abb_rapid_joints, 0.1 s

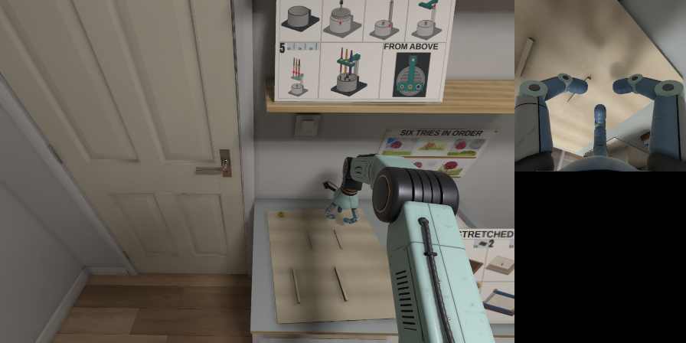R joints 10 57 63 1 54 67, 632 -119 73, 1 -1 -100, 21 -98 1, 39, tips 0 -27 133, 24 13 132, -24 14 133. Torso joints 307. Base. Camera 56 211 771, 78 1 -63, 1 -100 0
MoveAbsJ [10.3,57.3,62.7,0.7,54.0,67.5], vmax, fine, tool0;
g_MoveTo 38.7;
Set_thumb [0.0,-27.2,132.7];
Set_index [23.6,13.5,132.5];
Set_middle [-24.1,13.8,132.9];
Set_torso [306.9];
Set_base [0.0,0.0,0.0];

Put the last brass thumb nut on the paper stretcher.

MoveAbsJ [6.3,58.0,61.0,0.4,54.9,53.4], vmax, fine, tool0;
g_MoveTo 39.0;
Set_thumb [0.0,-27.1,132.8];
Set_index [23.7,13.5,132.4];
Set_middle [-24.2,13.8,132.8];
Set_base [0.0,-0.3,0.0];
